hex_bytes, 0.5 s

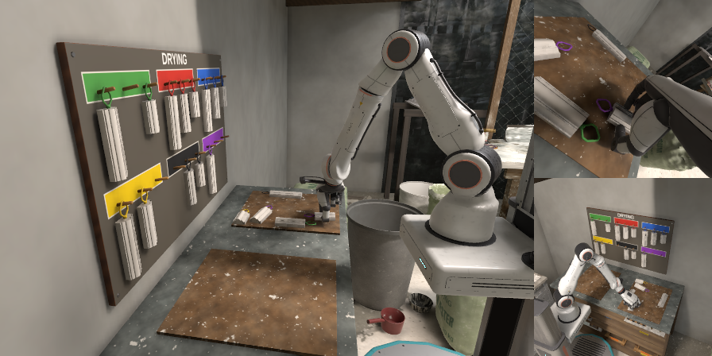R 220 588 1216, 1 100 0, 6 0 100, 24, tips 23 34 155, 24 98 156, 9 62 93, -14 58 83, -30 58 75. Base. Camera 1382, 0 32 95, 100 1 0

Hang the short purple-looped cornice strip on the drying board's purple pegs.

97D8DA4AA7CFB3E83BED680080080080080080080080E7DA7F58187E97F880E7E6800800800
